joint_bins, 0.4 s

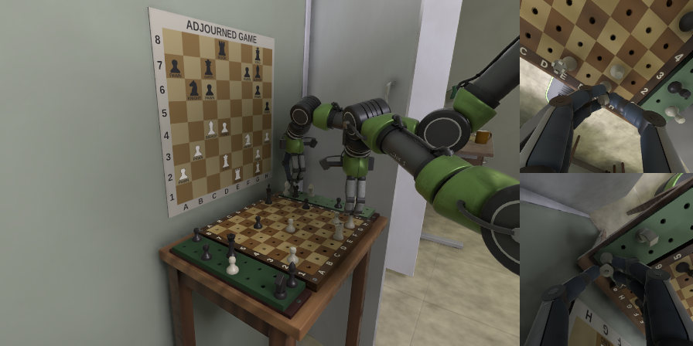R joints -2 28 74 -23 -68 -144, 696 -242 48, 0 0 -100, -84 54 0, 16, tips 0 -17 145, 12 16 146, -12 16 146. L joints -38 10 101 15 -76 156, 451 -101 46, -2 4 -100, 46 -89 -5, 3, tips 0 10 145, 12 -9 146, -12 -10 146. Torso joints 609. Base. Camera 263 560 327, 55 -79 -28, -82 -57 0

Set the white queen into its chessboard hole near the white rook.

128 129 126 128 129 128 11 128 132 127 128 126 127 128 126 127 128 128 129 128 127 128 20 128 135 129 128 122 129 128 122 129 128 128 128 128
